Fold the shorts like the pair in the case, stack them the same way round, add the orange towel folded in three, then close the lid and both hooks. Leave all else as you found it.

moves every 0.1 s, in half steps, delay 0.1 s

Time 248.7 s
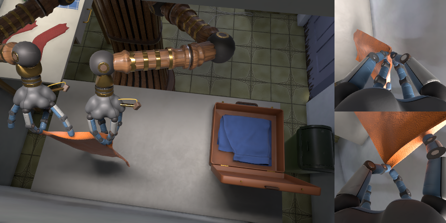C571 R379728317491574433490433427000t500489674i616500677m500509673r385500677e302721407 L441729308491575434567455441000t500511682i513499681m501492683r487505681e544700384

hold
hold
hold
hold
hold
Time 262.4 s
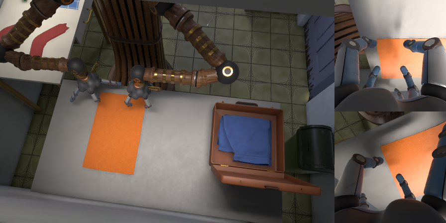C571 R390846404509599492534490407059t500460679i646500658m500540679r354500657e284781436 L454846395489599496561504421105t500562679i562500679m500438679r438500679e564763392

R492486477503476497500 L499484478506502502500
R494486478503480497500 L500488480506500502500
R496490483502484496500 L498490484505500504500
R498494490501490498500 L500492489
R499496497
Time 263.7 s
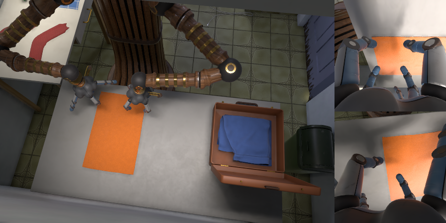C571 R389842397514599498552491415072t500454681i641500662m500546681r357500660e282774435 L453842388486599502560510421105t500562679i562500679m500438679r438500679e566760394

Rt500444496i475500513m500556497r529500516
Rt500464495i482500508m500539494r520500510
Rt500482496i490500504m500519495
Rt500493498
Ri498500500
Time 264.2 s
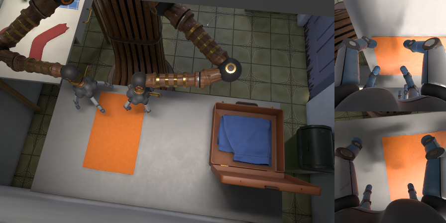C571 R389842397514599498552491415195t500393680i612500679m500608680r389500678e282774435 L453842388486599502560510421105t500562679i562500679m500438679r438500679e566760394

Rt500499499r501500500
R500498500t500511500i494500500m500495500r506500500 L498500499
R502500494t500513500i489500500m500489500r511500500 L495500496
R504502491t500511500i489500500m500489500r511500500 L494502493
R507502490500498500500t500507500i489500500m500489500r511500500 L493502491
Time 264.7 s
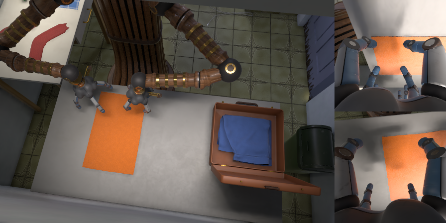C571 R389842396514599498552491415180t500401679i601500679m500601679r399500679e282775434 L453842388486599502560510421105t500562679i562500679m500438679r438500679e565760393

R507502488t500505500i489500500m500489500r511500500 L490504487
R507502488498498499500t500504500i489500500m500489500r511500500 L488504486
R506502485t500505500i489500500m500489500r511500500e505496489 L488504486e488498488
R507502483t500507500i489500500m500489500r511500500 L488506486
R508504482499498497500t500508500i489500500m500489500r511500500 L487506484501500503500
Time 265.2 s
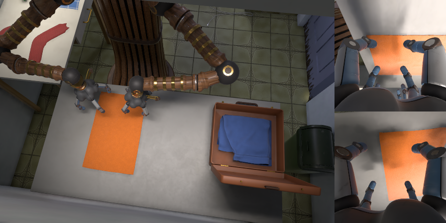C571 R391843393514599498554491416157t500409679i586500679m500586679r414500679e284774431 L450844384486599502560510421105t500562679i562500679m500438679r438500679e563760391

R510506482t500508500i489500500m500489500r511500500 L486508483
R508506482500498500500t500508500i489500500m500489500r511500500 L486508483
R508508482500498500500t500509500i488500500m500488500r511500500 L487508484
R509508480498498499500t500509500i495500500m500495500r505500500 L488510482
R510510482498496499500t500509500i495500500m500495500r505500500 L488512482
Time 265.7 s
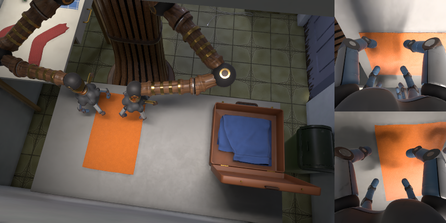C571 R393845387515599498555490417126t500423679i568500679m500568679r431500679e286775428 L446846379485599503560511421105t500562679i562500679m500438679r438500679e559762388

R510510482t500511500i496500500m500496500r504500500 L487512484499502502500
R509512484499498497500t500502499i494500499m500494499r506500499 L488512486
R510512487t500509499i482500497m500482497r518500497 L490512487
R508514486498498499500t500504500i500499500m499500500r501500500 L489512489
R507514488498496499500t500508499i495500499m500495499r505500499 L489514491
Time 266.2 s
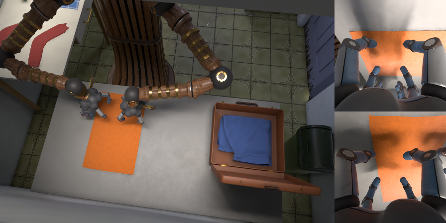C571 R396849382516599498557489418103t500434678i557500678m500558678r442500678e289777426 L443850374484599503559512420105t500562679i562500679m500438679r438500679e556764387

R508514491t500500501i508500501m500508501r492500501 L491514492499500502500
R508514492498498499500 L493514495
R507512494t500498501 L495514496
R506512496498498499500 L496514498
R505514498 L496514500
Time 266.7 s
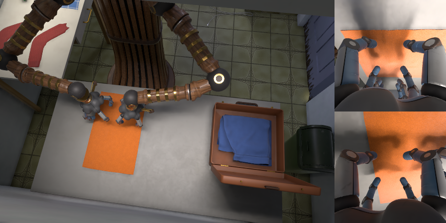C571 R398853379517599498559488420103t500438679i561500679m500561679r439500679e292779424 L441854371483599503559512420105t500562679i562500679m500438679r438500679e554767386

R505516498e506504496 L496514500
R505516498e506504496 L498514499
R504516500e505508498 L498514499
R504516500 L497512501
R503516499 L497512501
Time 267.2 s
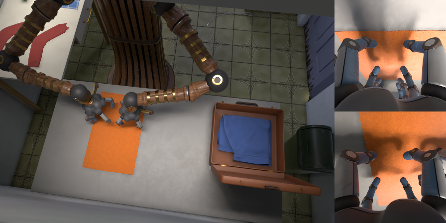C571 R399857378517599497559488420104t500438679i562500679m500562679r438500679e293781423 L440858371483599503559512420105t500562679i562500679m500438679r438500679e553770386

R502514501 L499512502
R502512501 L499512502
R502510501 L499510502
R502510501 L499508502
R502508501 L499506502
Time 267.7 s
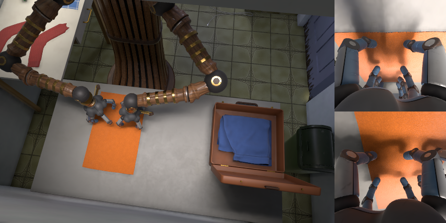C571 R400862377517599497559488420104t500438679i562500679m500562679r438500679e294784423 L440862371483599503559512420105t500562679i562500679m500438679r438500679e552772386

R501506503
L499500502
hold
hold
R499500502 L501502503
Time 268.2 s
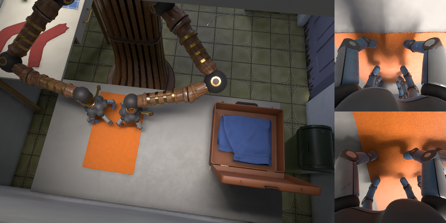C571 R400863377517599497559488420104t500438679i562500679m500562679r438500679e295784424 L440863371483599503559512420105t500562679i562500679m500438679r438500679e552773386

R501504503 L499504502
R501508503 L498506504
R501508503 L498508504
R501508503 Lt500501501
Rt500499500 L500506504501500503500
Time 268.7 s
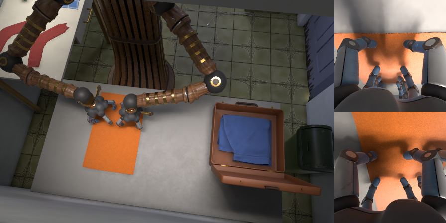C571 R400864377516599498559488420103t500439679i562500679m500562679r438501679e295785423 L440864371484599502559511420105t500562678i562500678m500438679r438500679e551773386

Rt500498500 Li500500501
R501504503499500497500
R499504502t500501500i499500500m500499500r501499500 L501506503t500499500i499500500m500502500r501500500
Rt500506499i491500499m500491499r509499499 Lt500493499i490500499m500510499r510500499
R497506503t500514497i479500495m500479495r520499496 L504504502t500485497i479500495m500522495r522500495
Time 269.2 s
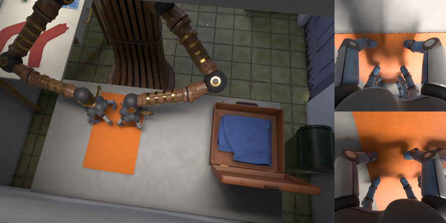C571 R400864377516599498559489420099t500440678i559500679m500559678r440501678e295785423 L440864371484599502559511420100t500560678i560500678m500441679r440500679e552773386

R497506503t500523494i468500490m500468490r532499491 L504504502t500476494i467500490m500533490r533500490
R497502503t500524493i468500489m500468489r532500489 L503504503t500476493i469500489m500531489r531500489
R497500503t500515497i482500495m500482495r519500495 L503502503t500486497i484500496m500516496r516500496
R497500503t500504501i498500502m500498502r503500502 L504500502t500496500i497500501m500503501r503500501
R497502503t500498504i506500506m500507506r494500506 L504502502t500508504i511500506m500489506r489500506
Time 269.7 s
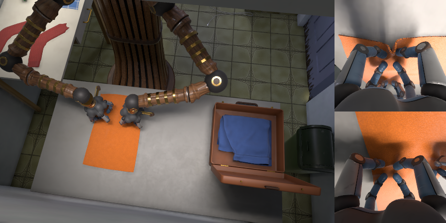C571 R399865378517599498559488420036t500468672i524500669m500524669r475500669e294785425 L441865371483598503559512420038t500533672i525500669m500475669r475500669e553774387

R497504503t500497503i508500505m500508505r493500505 L504502502t500513506i519500508m500480508r481500508
Rt500493504i511500505m500511505r489500505 L504500502t500513505i520500507m500480507r480500507
R497500501t500490504i513500505m500513505r487500504 L504500500t500509504i510500504m500489504r490500504
R495502502t500489504i512500504m500512504r487500504 L504504500t500508504i506501503
R495504502t500492504i505500502m500505502r492500503 L504506500t500504502i504501502r499500500
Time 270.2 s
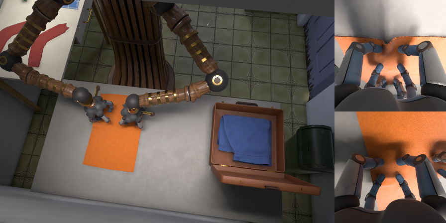C571 R398865378517598497559488420060t500462676i541500678m500542678r461500677e294785425 L441864371483598503559512420069t500542677i543499677m500454679r454500678e554773388

R495506502t500493504r494500503 L506506501t500496499i492501498m500511497r510500497
R493508501t500495502r496499502 L506506501t500487496i480501493m500524492r523500492
R493506501t500503499i489500496m500489496r508499498 L506504501t500480492i470501487m500533486r532500486
R493506501t500511496i477500491m500477491r519499493 L504502502t500482493i474500488m500526488r526500488
R495506502t500519492i468500485m500468485r529499486 L502500501t500488496i484500494m500515494r515500494
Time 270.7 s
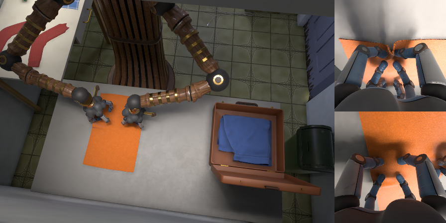C571 R397865378517599498559488420045t500467675i532500675m500532675r469501675e293785426 L443865370483598503559513420020t500523670i517500667m500484667r484500666e555773388

R495502502t500517493i475500488m500475488r525499488 L501500503t500493498m500508498r507500499
R495500502t500511496i485500494m500485494 L504502502t500497500i496499500m501504500r501500503
R497500503t500507499i493500499m500493499r507500499 L504504502t500496501i496499500m502504500
R497502503t500503501i496501501m500496501r504501501 L504504502t500497501i497499500m502503500r499500503
R497504503t500504500i494501498m500494498r506501499 L504504502t500494498i492499497m502508497r504500499
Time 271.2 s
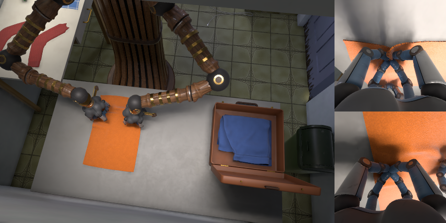C571 R396866378517598497559488420006t500485670i510499667m500511668r490499667e292785427 L444866370483598503559513420014t500519672i515500670m498485670r488500668e555774389

R497504501t500503500i495501499m500494499r505501499 L504506502t500495499i493500498m502507498r503500500
R497504501t500505499i493501497m500492497r507501497 Lt500492497i490500495m502511495r507500497
R497506503i494501498m500493498r506501498 L506506502i490500495r506500498
R497504503t500507497i489501494m500488493r511501494 Lt500489494i485500491m502516491r511500494
R496504500i489501494m500488493 L506506502t500488494i484500491m502517490r511500494
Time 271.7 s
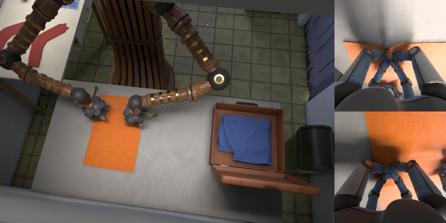C571 R396867378517598497559488420004t500487671i510499669m500511670r491499669e292786428 L444866370483598502559512420012t500517673i514500671m498486671r491500668e556774389

R496504500t500508496i487501492m500486491r513501492 L506506502i483500490m503518489r511500493
R495504502t500508496i486501492m500485491r514501492 L506506502t500488494m503518489r511500493
R495504502t500509496i486500491m500484490r514501491 L506506502t500488493i482501489m503519489r512500493
R493504501i485500491 L507506503t500488493
Rt500509495i485500490m500483489r515500490 L508506501i481501489r512500492
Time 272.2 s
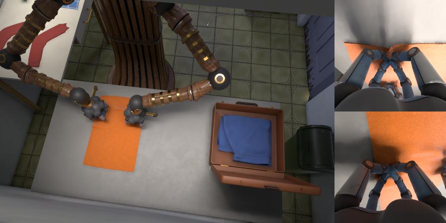C571 R395867378517598497559487421003t500489672i509500670m500511671r491500670e291786429 L445866370482598503559513420010t500516673i514499671m497486672r492500669e557773390

R493506501t500509495i484500490m500482489r516500490 Lt500487493m503520488r512500492
R493506501 L506506501
R493506501t500510494 L508506501t500487492i480501488m503521487r513500491
R492506503i483500489m500481488 L508506501t500486492
R492506503r517500489 L509506499
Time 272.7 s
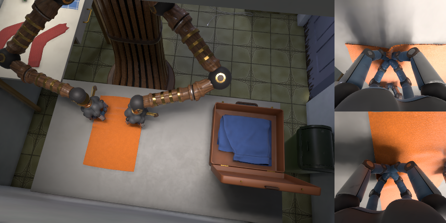C571 R394867378517598497559487420002t500489672i509500671m500511672r491500671e291785429 L446866370482598503559513420010t500515674i513499672m497486673r492500669e557773391

R493506501 Lr514500491
Li479501487m503522486
Rm500480487 L506506501
Lt500486491m503523485r515501490
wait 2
R495502502 L506504501
R496498500 L504500500
R497494501t500511493 L504494500
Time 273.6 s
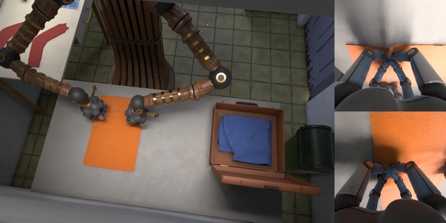C571 R393867379517598497559487420003t500489672i509500671m500511672r492500671e290785430 L447866370482598503559513420010t500515674i513499673m497486673r493500670e558773391

R499490502 L502490501t500485491
R500484500i482500488 L502486501
R502482501 L499482502i478501486m503523485
R502480501r518501488 L497480501
R502480501 L497480501t500484490
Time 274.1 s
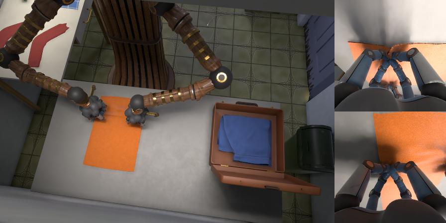C571 R393863378517599497559488420003t500488673i508499672m500511672r491499671e290784429 L447862370483598503559513420010t500516675i513499673m497486674r493500670e558771390

R502480501t500513492 L497478501499498497500r516500489
R502484501t500494506i508501507m500507507r492501507 L497482501
R500490500 L499492502500500500500m503523484
Rt500498504i505501506m500504505r495501506
Rt500503501i499500502m500498501r501500502 Li477501485
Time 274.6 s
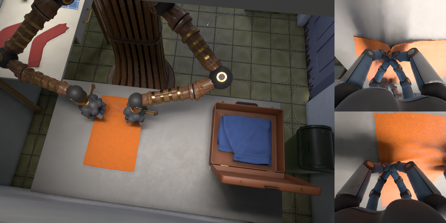C571 R394859378517598497559488420012t500483678i513500677m500515678r487500677e290782428 L446859370484599502560512421010t500516675i513499673m497486674r493500671e558769389

Rt500505500i496500500m500495500r504500500
Rt500506500i494500500m500495500r506500500
Rt500505500i495500500m500495500r505500500 L499498502
Rt500506499i494500499m500494499r506500499
R501498503t500498499i502500499m500501499r498500499
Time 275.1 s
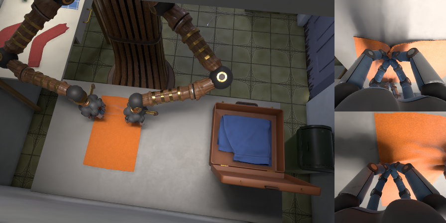C571 R393859378517598497559488420005t500488680i512500680m500513680r488500680e290782428 L446859370483599503559512420010t500516675i513499673m497486674r493500671e558769389

R504498502t500492499i508500498m500507498r492500498
R506498502t500487499i513500499m500513500r487500499
R506498502t500483500i517500500m500516500r483500500
Rt500483499i519500500m500518500r481500500
R504498502t500483499i519500500m500518499r481500500
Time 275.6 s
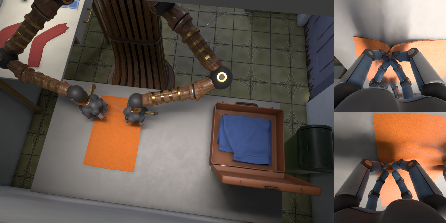C571 R395859378517598497559488420035t500472679i526500679m500526679r474500679e290782427 L446859369483599503559512420010t500516675i513499673m497486674r493500671e558769389

R506498502t500484500i519500500m500518500r482500500
R506498502
R506498502
hold
R503500503
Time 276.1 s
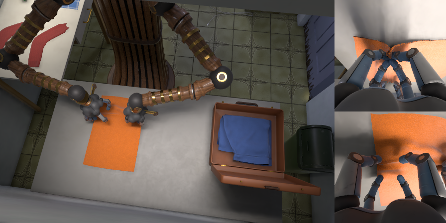C571 R396859378517599497559488420073t500453679i547500678m500546679r454500679e291783427 L446859370483599503559512420010t500516675i513499673m497486674r493500671e558769389

R504500502
R504498502
R504498502
hold
R503500503
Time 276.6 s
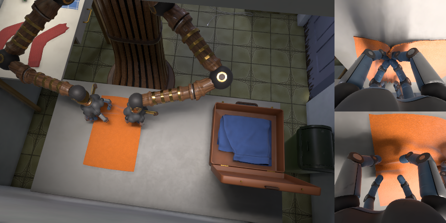C571 R397859378517598497559488420074t500453679i548500679m500547679r453500679e292783426 L446859370483599503559512420010t500516675i513499673m497486674r493500671e558769389

hold
R502502501
R502504501
R502506501
R502508501
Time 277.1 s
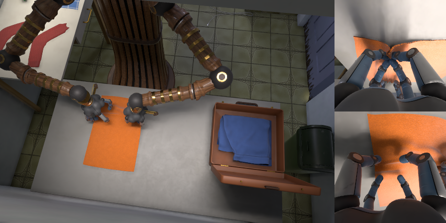C571 R397860378517599498559488420074t500453679i548500679m500547679r453500679e292783426 L446859370483599503559512420010t500516675i513499673m497486674r493500671e558769389

R501510503
R501512503
R501512503
R501510503
R499506502
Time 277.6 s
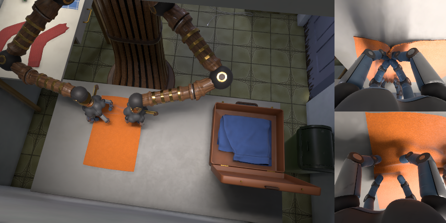C571 R398863378517598497559488420074t500453679i548500679m500547679r453500679e293785426 L446859370483599503559512420010t500516675i513499673m497486674r493500671e558769389

hold
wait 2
R501500503
R502504501
R502508501
R502508501
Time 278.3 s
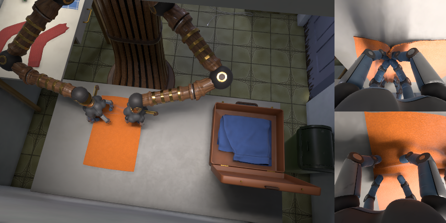C571 R398864378517599497559488420074t500453679i548500679m500547679r453500678e293786426 L446859370483599503559512420010t500516675i513499673m497486674r493500671e558769389

Rr499500501
R501504503t500499500
R501502503
Rm500499500
R499504502i499500500r501500500
Rt500506498i491500497m500490497r509500497
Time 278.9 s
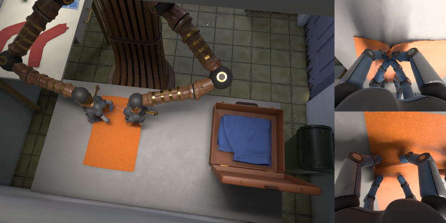C571 R398864378516599498559488420074t500453678i548500679m500546679r454500679e294786426 L446859369483599503559512420010t500516675i513499673m497486674r493500671e558769389

R497504503t500514495i479500493m500479492r521500493
Rt500522492i470500487m500469486r530500487
R497500501t500519493i473500488m500473488r527500488
R497500501t500513496i483500493m500483493r517500493
R497502503t500508499i492500499m500492499r508500499
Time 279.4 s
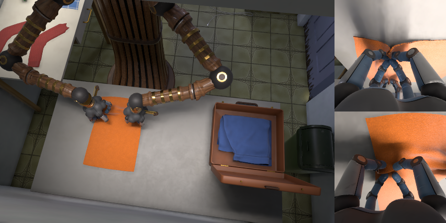C571 R397865378517599498559488420017t500477670i516500666m500514666r486500666e293786427 L446859369483599503559512420010t500516675i513499673m497486674r493500671e558769389

R497502503t500503501i498500502m501499502r501500503
R497502501t500502502i498501502m501499502
R497504501t500499502i501501503m501502503r497500504
R498506504t500500502m500501503
R498504504t500499502i502500503m500502503r497500504
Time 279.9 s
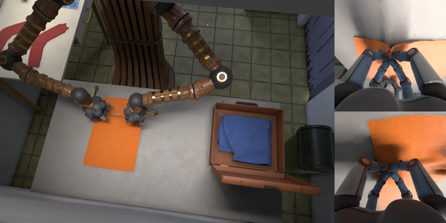C571 R397866378517599497559488420014t500480672i515500671m500514670r486500670e293787428 L446859370483599503559512420010t500516675i513499673m497486674r493500671e558769389

R497504503t500501501i499500501m500499501r501500501
Rr501499501
R497504501t500505499i491500496m500491496r507499497
R497504501i492500496
R497504503t500510495i484500490m500485491r515498491
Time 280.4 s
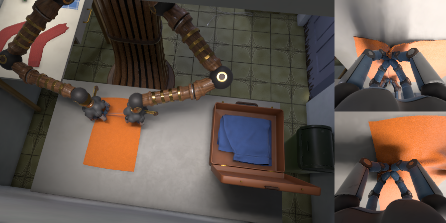C571 R396867378517599498559488420009t500484673i514499672m499512671r487502671e292787428 L446859370483599503559512420010t500516675i513499673m497486674r493500671e558769389

R497504503t500510495m501486491r515498491
R496504500t500511494i483502489m501484490r518498489
R496504500m500484490r518497489
R495504502t500510494i486503491m499484490r519497489
Rt500511494m499483489
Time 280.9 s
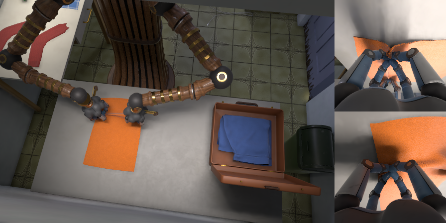C571 R395867378517598497559488420004t500486672i510497670m501510671r488503671e292787429 L446859370483599503559512420010t500516675i513499673m497486674r493500671e558769389

R495504502i485503491
R495506502r519497488
R493506501t500512493i484503490m499482488r520496488
hold
R493506501m499481488r520496487
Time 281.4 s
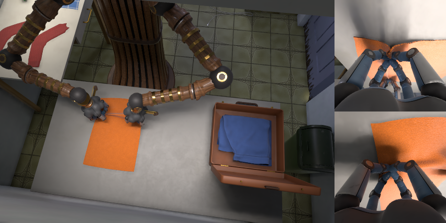C571 R395866378517598497559487421004t500487673i510498671m501510672r488504672e291787429 L446859370483599503559512420010t500516675i513499673m497486674r493500671e558769389

R492506503i483502489r521496487
R492506503t500513492m499481487
hold
R495506502m499480487r521496486
Ri482502488
Rm499480486
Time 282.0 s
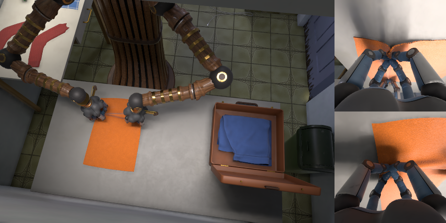C571 R394866378518598497559487420003t500487674i509498671m501510672r488504673e291787430 L446859370483599503559512421010t500516675i513499673m497486674r493500671e558769389

hold
R495506502
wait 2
R497502501
R497496501
R500492500r522496486
R502488501 L498496504
R504482500
R506478501t500514491 L498496504
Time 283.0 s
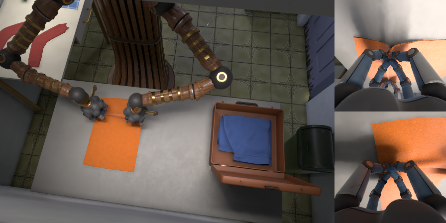C571 R394864378517598497559488420003t500486674i509497671m501509672r488503673e291786429 L446858370483599503559512421010t500516675i513499673m497486674r493500671e558769389

R506476501 L499496502
R506476501 L499496502
R504472500 L499494502
R502470501502500501500 L498492504
R502468501 L498492504
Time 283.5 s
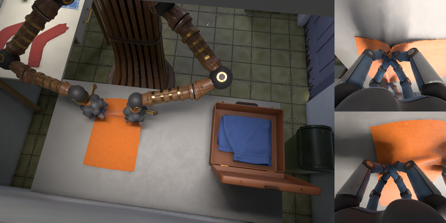C571 R396857377517599497559488420003t500486674i509497671m502509672r488503673e291783426 L446857370483599502559512420010t500516675i513499673m497486674r493500671e558768389

R500466500 L499490502
R500466500e498480490 L499488502
R500464500e498478490 L499484502
R500460500e498480490 L499482502
R500460500e498480490 L500480500
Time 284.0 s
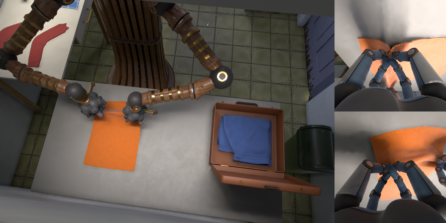C571 R396849377517599498559488420003t500486674i509497671m502509672r488503673e291779425 L446855370483599503559512420010t500516675i513499673m497486674r493500671e558767389

R500458500 L500476500
R500456500 L501472503
R501456498 L499470502
R500456500 L500468500
R501454498 L500464500
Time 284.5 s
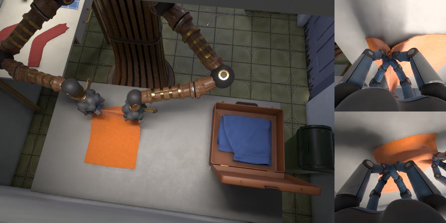C571 R396838376517599498559488420002t500486674i509497671m501509672r488503673e290773422 L446848370483599502559512420010t500516675i513499673m497486674r493500671e559764388

R501454498e501472487 L500460500
R500452500 L500458500
R500452500 L498456499
R498452499 L498454499
R499452497 L498450499e499470493
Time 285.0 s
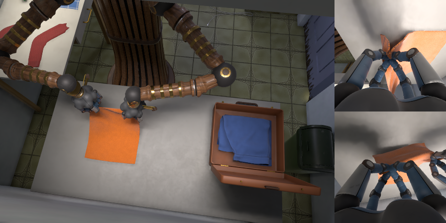C571 R396824376517599498559488420002t500486674i509497671m501508672r488503673e290765419 L446836369483599502559512420010t500516675i513499673m497486674r493500671e559757387

R501452498 L500448500e501466494
R501452498 L500446500e498470495
R499452497 L499444497e498472495
R500454500 L498444499e498472495
R500456500 L498444499e498470495
